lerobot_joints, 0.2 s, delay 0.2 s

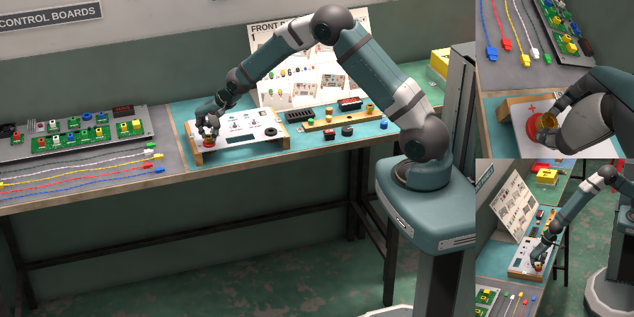R joints 50 40 94 9 1, 489 -480 79, 1 0 -100, 64 -77 0, 9, tips 17 32 125, 16 67 126, 6 45 70. Torso joints 587. Base. Camera 742 1171 1117, -16 -81 -56, -97 24 -6
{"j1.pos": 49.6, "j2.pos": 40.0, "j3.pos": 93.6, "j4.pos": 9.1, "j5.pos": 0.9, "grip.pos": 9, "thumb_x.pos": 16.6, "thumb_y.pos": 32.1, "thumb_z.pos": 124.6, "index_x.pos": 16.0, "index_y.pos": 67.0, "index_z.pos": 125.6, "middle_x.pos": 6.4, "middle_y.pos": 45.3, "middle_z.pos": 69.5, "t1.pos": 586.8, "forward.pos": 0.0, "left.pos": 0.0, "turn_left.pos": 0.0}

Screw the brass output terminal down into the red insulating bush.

{"j1.pos": 49.6, "j2.pos": 40.0, "j3.pos": 93.6, "j4.pos": 9.2, "j5.pos": 0.9, "grip.pos": 15, "thumb_x.pos": 9.1, "thumb_y.pos": 29.1, "thumb_z.pos": 124.2, "index_x.pos": 22.9, "index_y.pos": 69.8, "index_z.pos": 125.0, "middle_x.pos": 6.4, "middle_y.pos": 45.2, "middle_z.pos": 68.7, "t1.pos": 586.8, "forward.pos": 0.0, "left.pos": 0.0, "turn_left.pos": 0.0}
